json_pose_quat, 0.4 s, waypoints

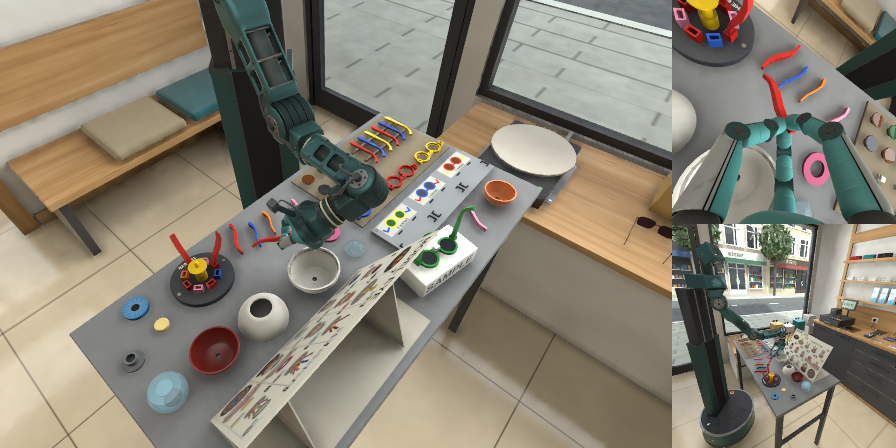R 450 98 78, -40 -50 -76, -77 64 -2, 0, tips 0 -5 150, 8 5 152, -8 5 152. Base. Camera 1014 159 759, -65 5 -75, 7 100 1
{"arm": {"position": [0.450, 0.098, 0.078], "rotation": [0.307, 0.395, -0.852, 0.152], "gripper": 0.000, "thumb": [0.000, -0.005, 0.150], "index": [0.008, 0.005, 0.152], "middle": [-0.008, 0.005, 0.152]}, "base": [0.000, 0.000, 0.000]}

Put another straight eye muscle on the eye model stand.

{"arm": {"position": [0.478, 0.052, 0.112], "rotation": [0.401, 0.280, -0.872, -0.015], "thumb": [0.000, -0.004, 0.150], "index": [-0.005, 0.001, 0.144], "middle": [0.006, 0.001, 0.144]}}
